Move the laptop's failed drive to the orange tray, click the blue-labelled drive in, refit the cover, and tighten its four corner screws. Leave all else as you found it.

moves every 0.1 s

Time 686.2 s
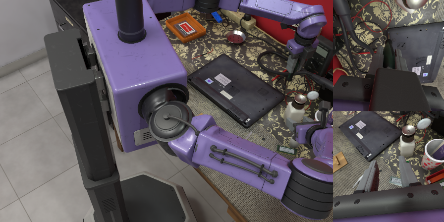C551 R598728430492558581599500510042e560648331 L609731489500600499408499460023e528666509

L500510501
L500507501
L500506500
L500505500
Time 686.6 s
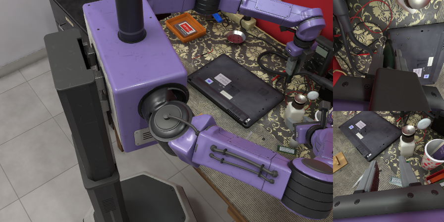C551 R598728430492558581599500510042e560648331 L609734490500600499408499460023e528668508

hold
hold
hold
L500500501
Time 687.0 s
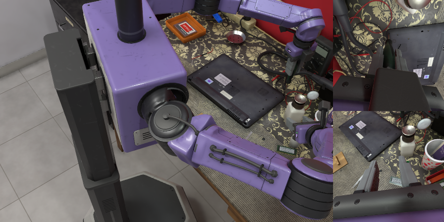C551 R598728430492558581599500510042e560648331 L609734490500600499408500460023e528668508

L499499501
L499500501
L499502501501504500500
L500503501501524500500
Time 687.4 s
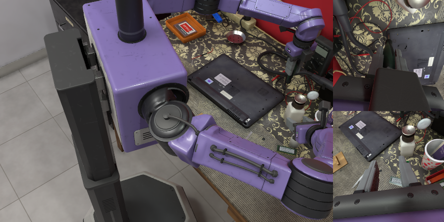C551 R598728430492558581599500510042e560648331 L609734490500600499408500462023e528668509

L500503500501548500500
L501503500500568500500
L501503500500578500500
L501503500500582500500
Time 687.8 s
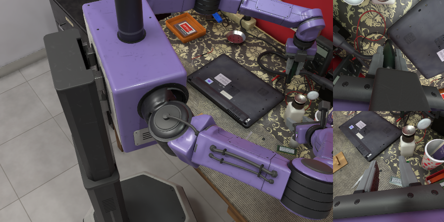C551 R598728430492558581599500510042e560648331 L609734490499600499404500528023e529667508

L500503500500575500500
L500503501500535500500
L501502501501487500500
L501502501501447500500
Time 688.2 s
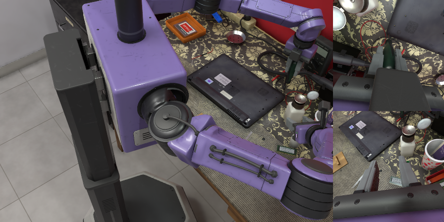C551 R598728430492558581599500510042e560648331 L609734490499600499418500557023e529666507

L500503501501427500500
L500503501501419500500e497508503
L499503501501417500500
L499503501501416500500
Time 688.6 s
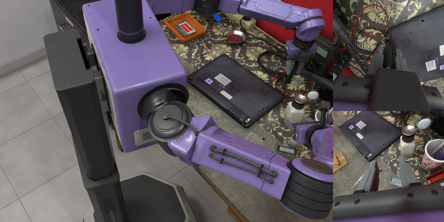C551 R598728430492558581599500510042e560648331 L609734490500600500403500477023e528668508

L499503501500415500500
L499503501500415501500
L499503501500419501500
L500503501500440501500
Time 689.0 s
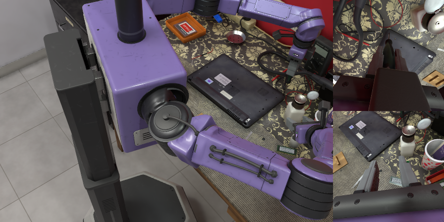C551 R598728430492558581599500510042e560648331 L609734490500600500455500411023e528669508

L499503500500464500500
hold
hold
hold
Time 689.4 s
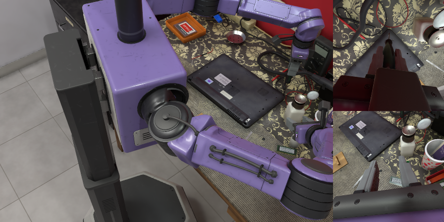C551 R598728430492558581599500510042e560648331 L609734490500600500475500403023e528670509

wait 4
L500501500
L500500500
L501499499
L502499498
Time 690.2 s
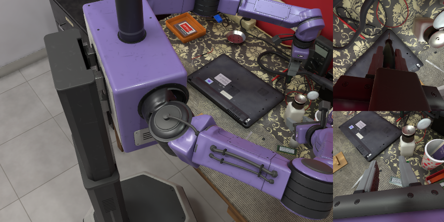C551 R598728430492558581599500510042e560648331 L609734490500600500475500403023e528670509

L503499496
L502497494500503500500
L495484489500517500500
L484473483500534500500
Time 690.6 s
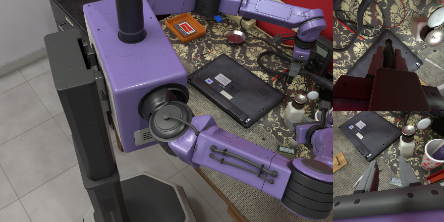C551 R598728430492558581599500510042e560648331 L610733488500600500471500404023e528669507

L468473474500549500500
L454482466500556500500
L445492459500558501500
L441497456500559501500
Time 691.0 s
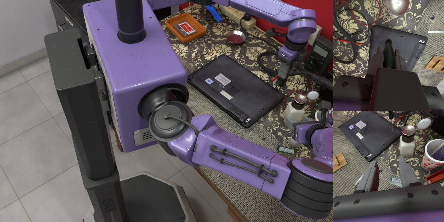C551 R598728430492558581599500510042e560648331 L597726477501600500421501438023e525665519

L439499455500559502500
L439501455500560502500
L440503456499560501500
L444505459499557501500
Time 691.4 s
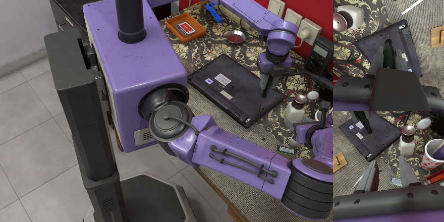C551 R598728430492558581599500510042e560648331 L579726463500600500400500497023e522664524

L458505470499542501500
hold
hold
hold
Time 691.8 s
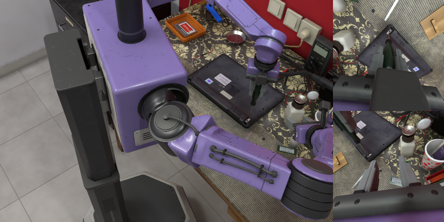C551 R598728430492558581599500510042e560648331 L571727458499600500403500525023e521663525

hold
hold
L498506501
L498511503
L498515503
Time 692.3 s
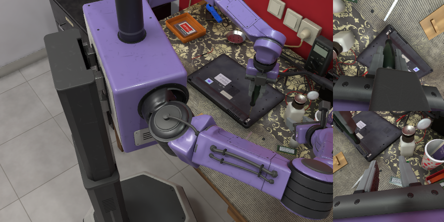C551 R598728430492558581599500510042e560648331 L570729458499600500403499525023e521664525

L499513502e498512501
L499510501e499509500
L499507500
L500506500
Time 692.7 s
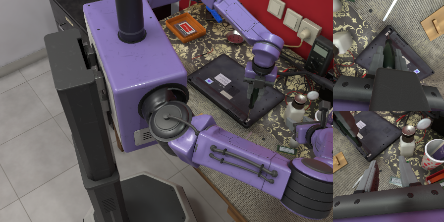C551 R598728430492558581599500510042e560648331 L570732458499600499403499525023e521666526

L500505500
hold
hold
hold
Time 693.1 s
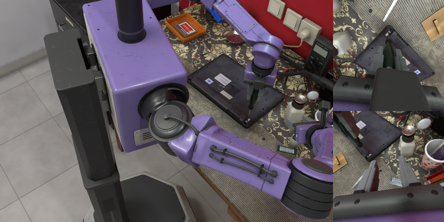C551 R598728430492558581599500510042e560648331 L570733458499600500403499525023e521667525

hold
hold
L500502500
L500502500500504500500
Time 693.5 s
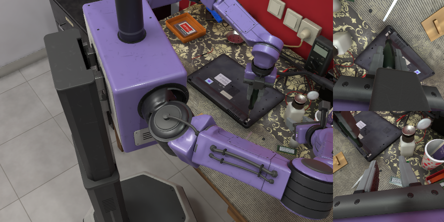C551 R598728430492558581599500510042e560648331 L570733458499600500403499525023e521667525

L500502500500525499500
L500502500500549499500
L500502499500569499500
L501502499500578500500
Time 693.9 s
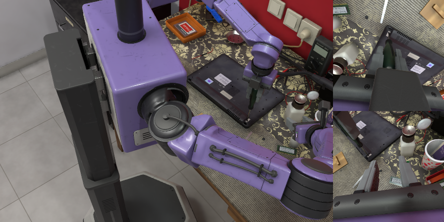C551 R598728430492558581599500510042e560648331 L570733458500600500420500559023e521664525

L501502499500582500500
L501502499500575500500
L500502500499534499500
L500502500500486499500
